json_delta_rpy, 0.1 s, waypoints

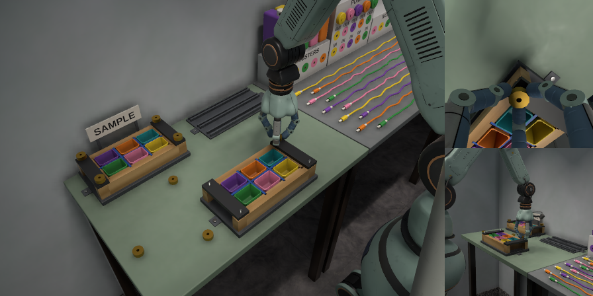R 397 -38 860, 0 0 -100, -99 -13 0, 23, tips 0 -19 146, 16 10 146, -17 10 146. Base. Camera -93 534 1496, 59 -46 -67, -65 -76 -5

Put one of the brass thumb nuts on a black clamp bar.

{"arm": {"position": {"x": 0.2, "y": 0.4, "z": -1.3}, "rotation": {"roll": -0.1, "pitch": 0.0, "yaw": 0.7}, "grip": 0.29, "thumb": {"thumb_x": 0.0, "thumb_y": -10.7, "thumb_z": 1.0}, "index": {"index_x": 8.7, "index_y": 4.3, "index_z": 1.0}, "middle": {"middle_x": -8.4, "middle_y": 4.6, "middle_z": 0.9}}, "base": {"forward": 0.1, "left": 0.2, "turn_left": 0.0}}
